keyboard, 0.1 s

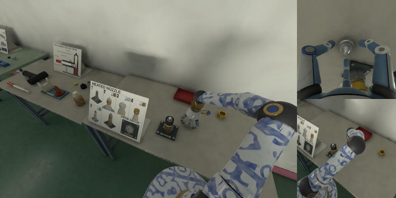R 282 712 471, 0 100 1, -55 1 -83, 66, tips 0 -41 146, 37 21 147, -35 20 146. Base. Camera 751, 0 71 70, 100 0 0

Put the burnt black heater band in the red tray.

> a4 r17 s1 i1 e2 j1 z8
